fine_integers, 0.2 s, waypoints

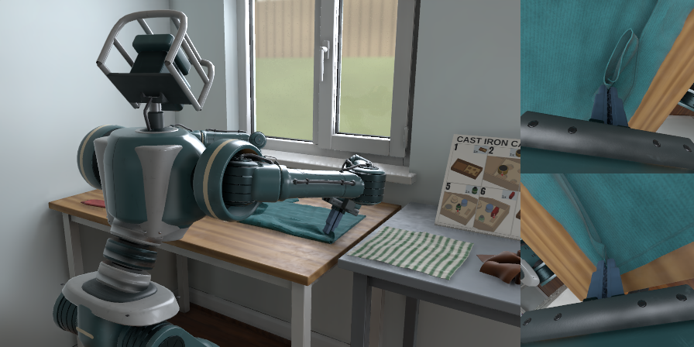R 460 -238 790, -46 21 -86, 75 -43 -51, 3. L 526 118 810, -38 -8 -92, -91 -17 38, 3. Base. Camera -718 -851 1291, 78 57 -24, 59 -81 -1
46018,-23811,79023,-23068,-13513,4226,322,52631,11832,80951,21639,-17990,-3512,332,0,0,0

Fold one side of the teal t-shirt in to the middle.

46198,-23771,78614,-23309,-12792,4550,0,53050,11758,79729,21734,-17730,-3681,461,-20,18,1
